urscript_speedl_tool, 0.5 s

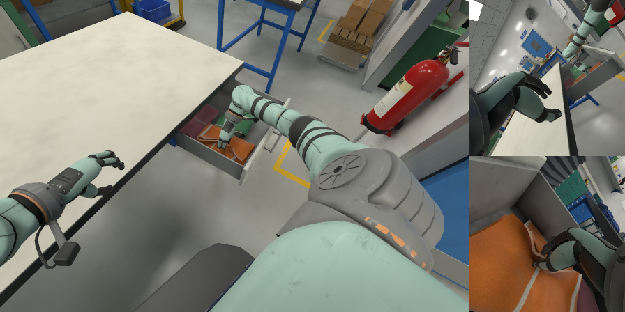R 36 631 465, -7 100 -1, -51 -4 -86, 3, tips 17 24 106, 18 41 100, 4 38 95. L -205 387 186, 12 91 41, -27 42 -86, 35, tips 13 -15 105, 17 -63 106, 3 -63 106. Base. Head -43 49. Camera 1308, 10 83 55, 99 -12 0

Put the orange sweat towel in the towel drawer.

speedl(in_tool([0.000, -0.006, -0.031, 0.00, 0.00, 0.00]), a=5) # right
rq_move(255) # right
set_thumb([0.000, 0.000, 0.000]) # right
set_index([0.000, -0.005, -0.004]) # right
set_middle([0.000, -0.004, -0.005]) # right
speedl(in_tool([0.000, 0.000, 0.000, 0.00, 0.00, 0.00]), a=5) # left
rq_move(143) # left
set_thumb([0.000, 0.000, 0.000]) # left
set_index([0.000, 0.000, 0.000]) # left
set_middle([0.000, 0.000, 0.000]) # left
set_base([0.000, 0.000, 0.000])
set_head([0.00, 0.00])
